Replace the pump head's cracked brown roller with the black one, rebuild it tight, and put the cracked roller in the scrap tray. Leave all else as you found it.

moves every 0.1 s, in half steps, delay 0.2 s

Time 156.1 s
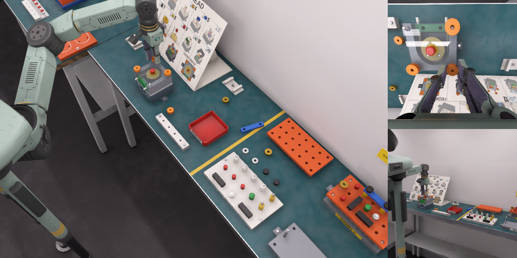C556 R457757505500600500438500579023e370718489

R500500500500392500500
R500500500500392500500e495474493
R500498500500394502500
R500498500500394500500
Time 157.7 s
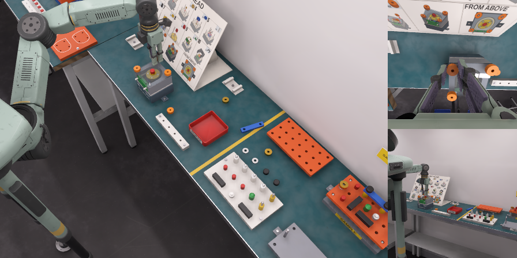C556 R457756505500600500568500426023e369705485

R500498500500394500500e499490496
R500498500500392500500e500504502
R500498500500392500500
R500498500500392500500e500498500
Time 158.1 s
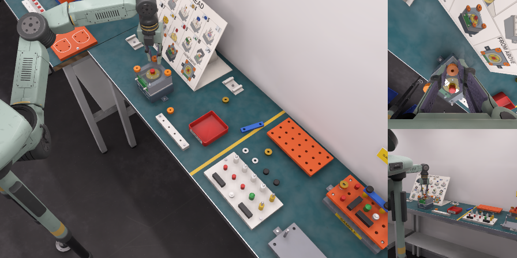C556 R457756505500600500600500498023e369705485

R500498502500394500500e500506502
R500498502500394500500
R500498502500398500500
R500500502500434500500
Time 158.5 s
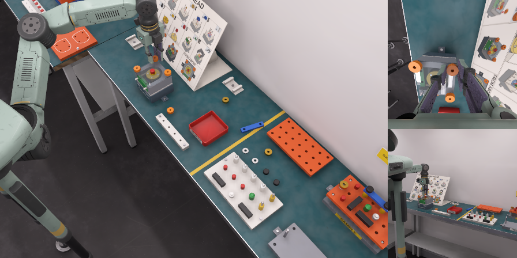C556 R457756505500600500569500572023e369705485

hold
R500500502500496500500
hold
R500500502500500500510
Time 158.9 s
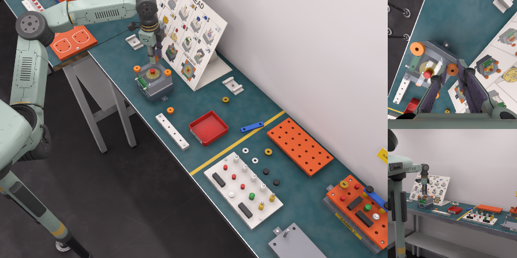C556 R457756505500600500536500593023e369702484

R500500502500500500509
hold
R500498500500502500500
R500500498500506500500
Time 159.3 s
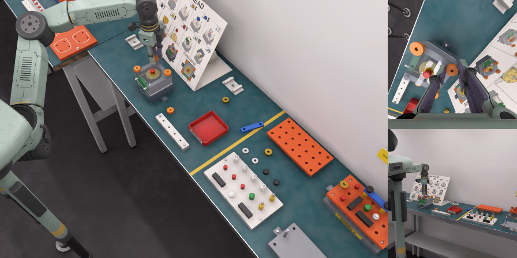C556 R457756505500600500535500594030e369702484

R500500500500542500500
R500500500500584500500
R500500500500602500500
R500500500500608500500
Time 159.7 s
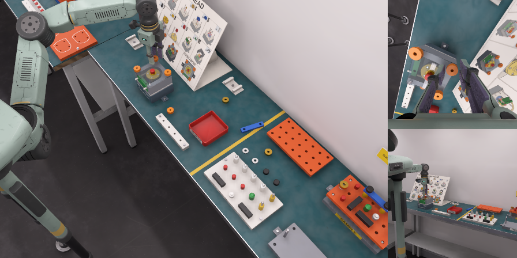C556 R457756505500600500555500583032e369703484

R500500500500606500500
R500502500500606500500
R500502500500606500500e502528510
R500500500500608500500
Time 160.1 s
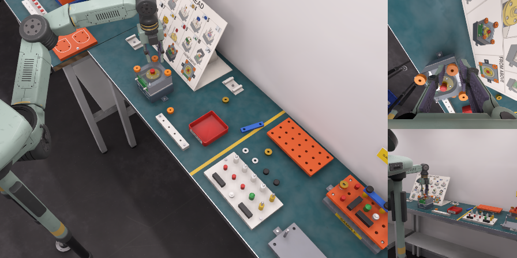C556 R457756505500600500599500517032e369708487

R500500500500606500500
R500500500500606500500
R500500500500608500500
R500500500500608500500
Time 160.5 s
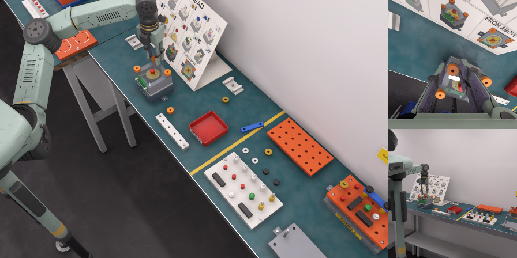C556 R457756505500600500580500440032e370713488

R500500500502608500500e498494498
R500500500500606500500
R500500500500606500500
R502502500500608498500e498508502
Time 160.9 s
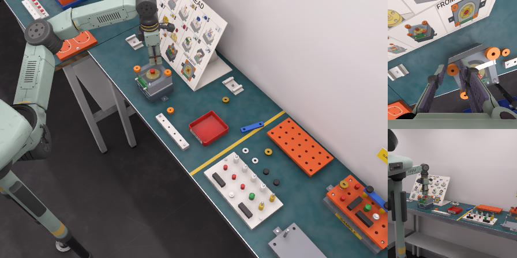C556 R457756505500600500511500401032e370715489

R500500500500606500500e497488496
R498498500500606500500
R500500500500606500500
R500502500500606500500e500506502
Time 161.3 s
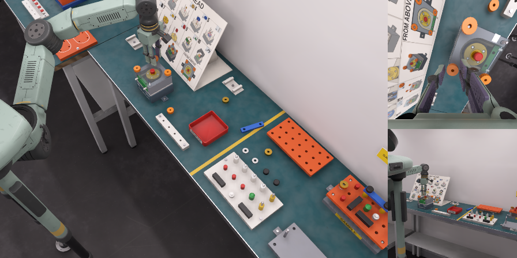C556 R457756505500600500435500424032e370715489

R500500500500606500500e495488497
R500498500500608500500
R500500500500606500500
R502502500500606500500e502498500
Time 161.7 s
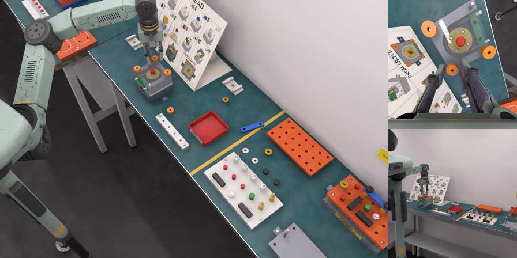C556 R456756505500600500400500496032e370715489

R500500500500606500500e497486496
R500498500500602500500
R500500500500568500500
R500502500500526500500
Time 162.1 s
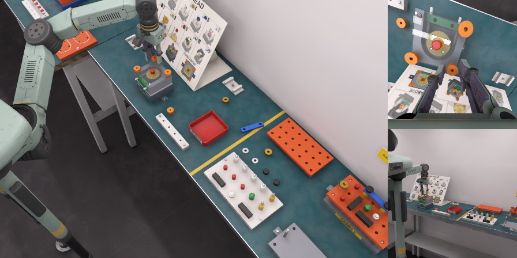C556 R457756505500600500427500569032e370715489

hold
hold
R500500500500500500482
hold
hold
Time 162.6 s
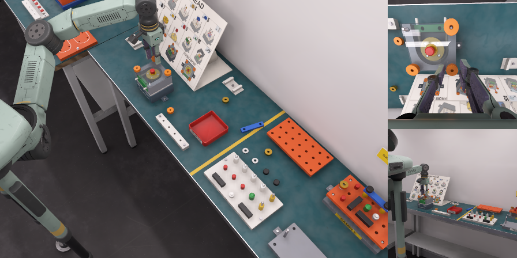C556 R457756505500600500443500582032e370716489

hold
hold
hold
hold
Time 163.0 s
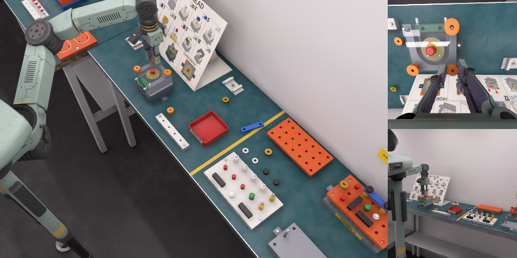C556 R457756505500600500443500582024e370716489

hold
R498498502500494500500
R498498502500458500500
R498498502500416500500
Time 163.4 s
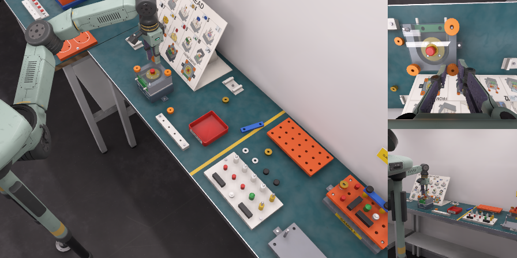C556 R457756505500600500443500582023e370716489

R498498502500396502500
R498498502500392502500
R498498500500392500500
R498498500500390500500
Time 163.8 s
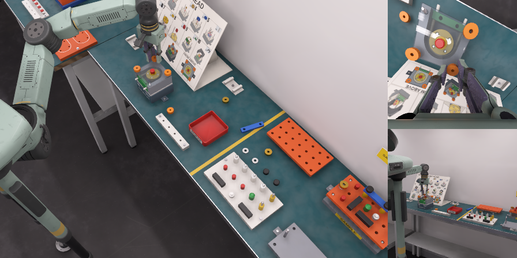C556 R457756505500600500410500543023e370713488

R498498500500392502500e498470488
R498496500500392502500
R498496500500390500500
R498496500500390500500e501486496
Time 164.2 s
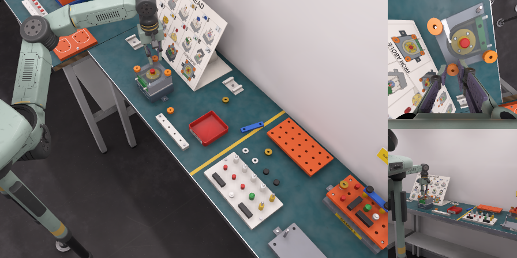C556 R457756505500600500407500464023e369709487

R500496500498394500500e502502502
R500496500498394500500
R500496500500394500500e502500500
R500496500500392500500
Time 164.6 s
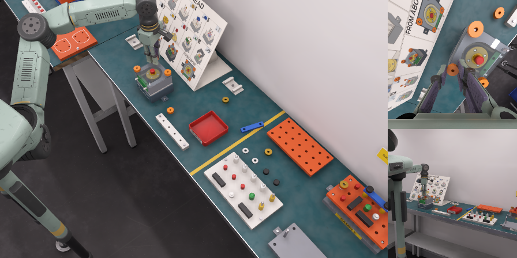C556 R457756505500600500463500407023e369706486

R500496500498394500500e502492498
R500494500500394500500e503506504
R500494500500392500500
R502494500500392500500e502498498
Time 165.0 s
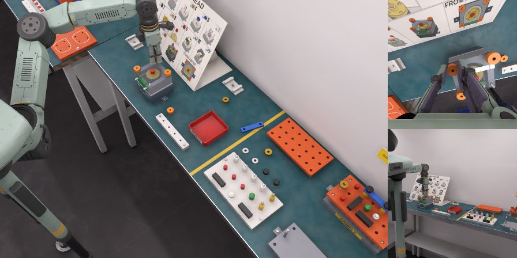C556 R457756505500600500542500409023e369705485

R502494500500392500500e502504502
R502494500500394500500
R502494500500392500500e502494498
R500494500500392500500e502500500
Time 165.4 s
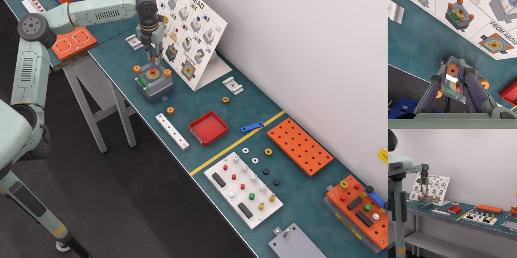C556 R456756505500600500595500468023e369706486

R500500502500394500500
R500500500500394500500e500502500
R500500500500392500500e500506502
R500502500500400500500
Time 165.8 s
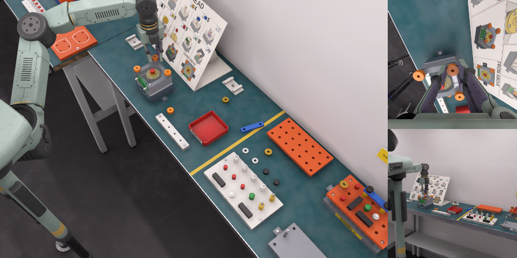C556 R457755505500600500588500547023e369704485

R500500500500434500500
R500500500500474500500
hold
hold
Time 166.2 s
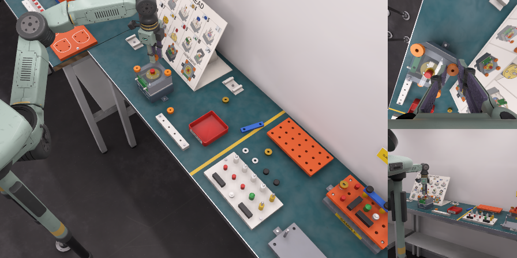C556 R457755505500600500538500593023e369703484

R500482500500500500509
R498466502500506500500
R489456508500532500500
R479462518500560500500
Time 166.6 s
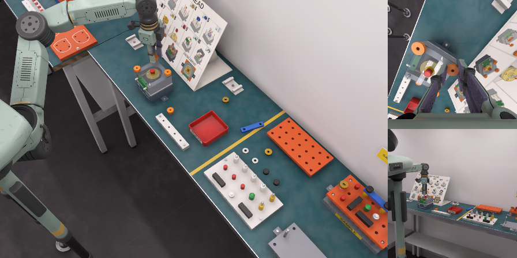C556 R457754505500600500536500593023e369702484

R461478535500582500500
R449496545500594502500
R450512544500598500500
R461526535500598500500
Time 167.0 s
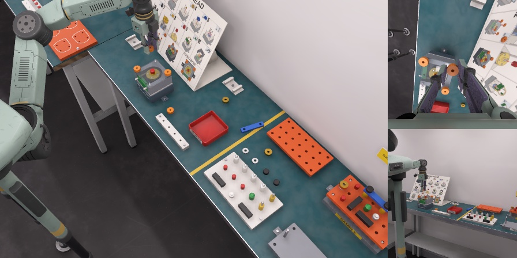C556 R452746509500600500570500572024e366702484

R473544523502598500500
R486558512502598500500e482552517
R493570507500600502500
R498576502500598502500
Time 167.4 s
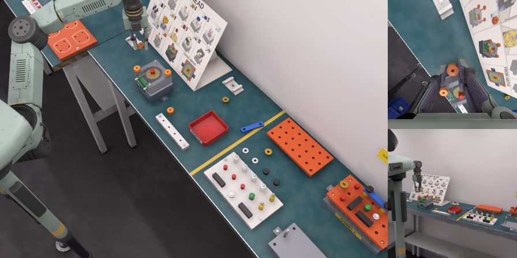C556 R443752517501600500600499506024e360710487

R500580498500598500500
R500576500500588498500
R500564500500554498500
R500550500
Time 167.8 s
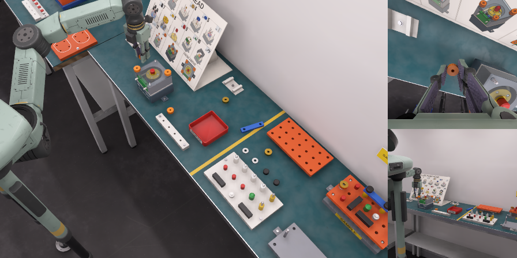C556 R442768518500600500577500436024e358722490

R500534500
R500522500500500500500
hold
hold
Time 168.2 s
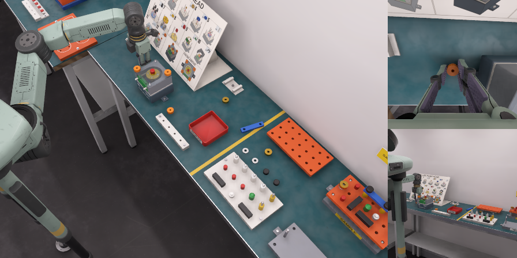C556 R442780518500600499559499419024e356728491

R500500500
hold
R500500500500500500514
hold
hold
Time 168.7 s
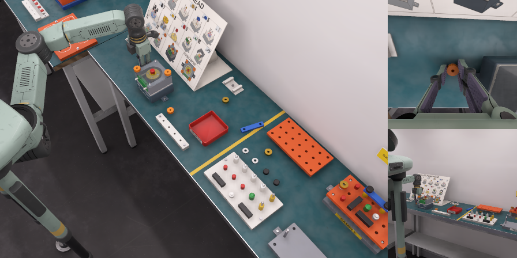C556 R442781518500600500559500419024e356729491

hold
R500498500
R500484500
R500466500500506500500
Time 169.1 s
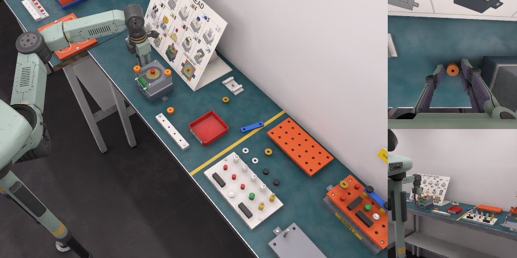C556 R442781518500600500559499419038e356729491

R500452500500534500500
R500446500500566500500
R500442500500584500500
R500440500500594500500e507460493
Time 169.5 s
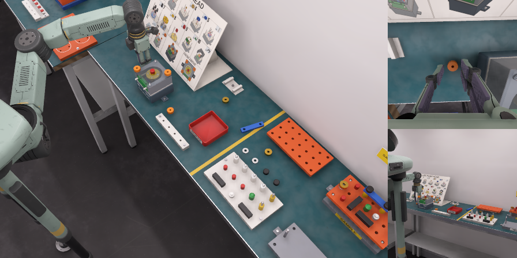C556 R442774518500600500549500413038e357726491

R500442500500598500500e505458491
R500444500502596500500
R501446496500596500500e507464491
R501450492500596500500e504462489
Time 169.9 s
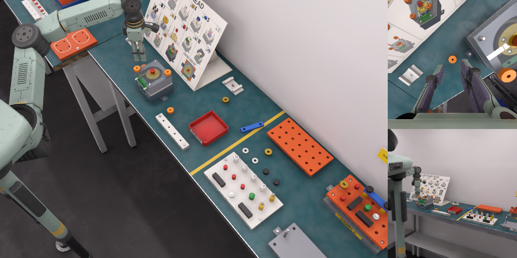C556 R442762518500600500483500401038e358719489

R499458484500596500500
R498466476500598500500
R497476468500596500500
R496482462500594500500e489482494
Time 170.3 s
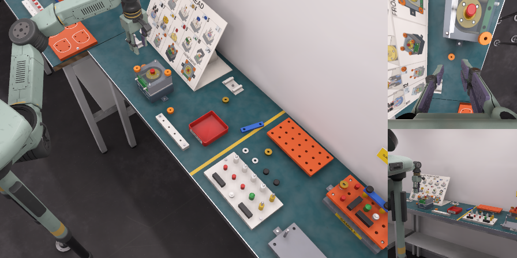C556 R442750516500600500421500439038e359712488

R499488454500596500500e487480492
R498494448500596500500
R495498444500598500500e487494496
R495502446498596502500e487492496
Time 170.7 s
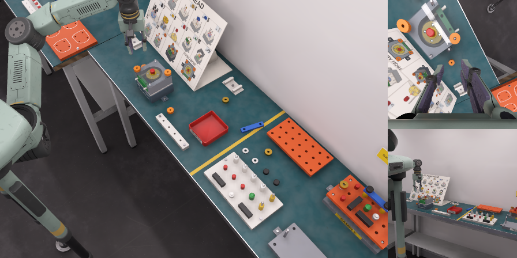C556 R441746507501600500400500507038e357710487

R497510454498594502500e497514505
R499524466498590500500e498534511
R499538482500560500500e493534509
R499544494500526500500
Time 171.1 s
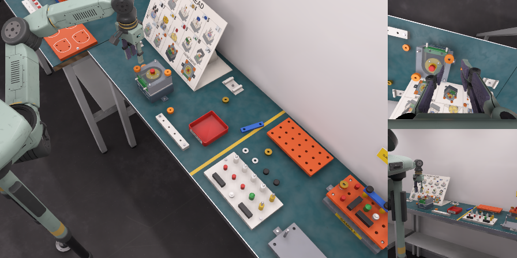C556 R441747496500600500431500572038e354711487

R500536500498508500500
R500526502
R500514500
hold
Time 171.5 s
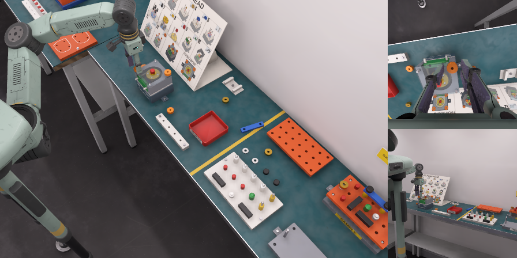C556 R440755493500600500455500589038e353717488

R500500500
hold
hold
R500500500500500500476
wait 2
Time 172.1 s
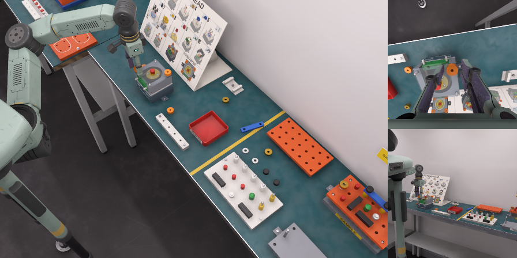C556 R440757493500600500454500589038e353718489

hold
hold
R500500502
hold
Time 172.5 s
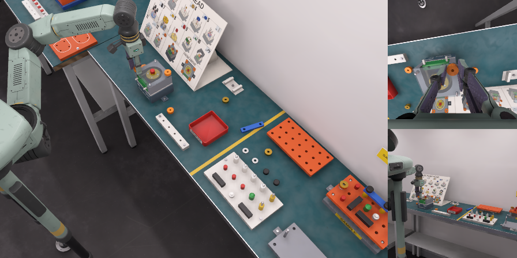C556 R441757493500600499455500589024e353718489

hold
R500500502502474500500
R500500500502432500500
R500500500500402500500
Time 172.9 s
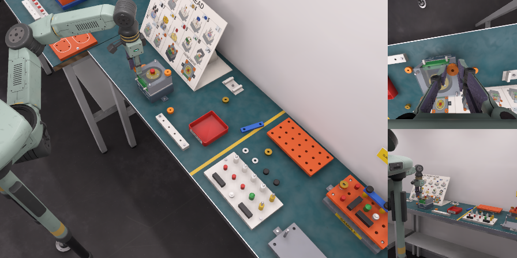C556 R441757493500600499453501588023e353718489

R500500500500392500500
R500500500500394500500
R500500500500392500500
R498500500500392502500
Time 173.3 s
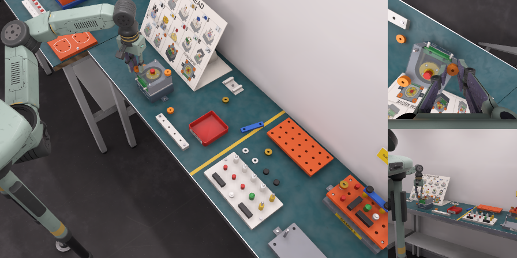C556 R441757493500600500406500535023e352714487

R500500500500392502500e497460484
R500500500500394500500e499482492
R500500500498394500500e500496498
R500500500498394500500e502496500
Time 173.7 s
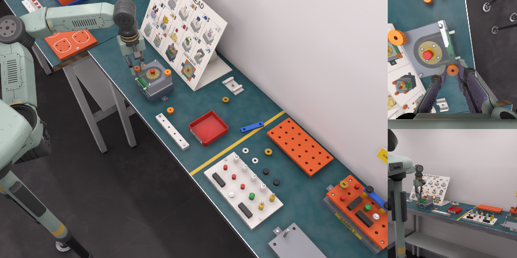C556 R441757493500600500411501455023e351706484

R500500498498394500500e502502502
R500500498498394500500e503508504
R500500498498392500500e502504502
R500500498498394500500e502494498
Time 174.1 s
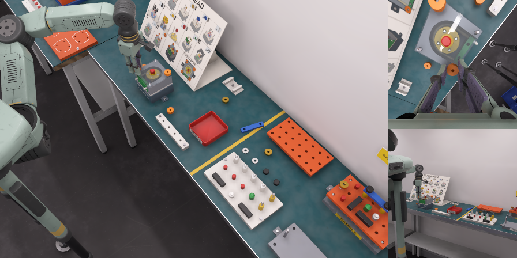C556 R440757493500600500472500404023e351706484

R500500498498394500500e500504502
R500500500498394500500
R502500500498394500500e500504502
R502500500500394500500e500506502
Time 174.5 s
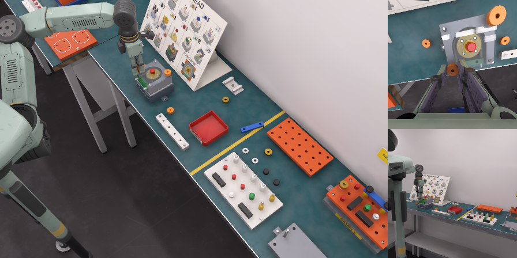C556 R440757493500600500551500414023e351706484

R502500500500392500500e500500500
R502500500500392500500e500504502
R502500500500392500500e500504502
R502500500500394500500e500504502
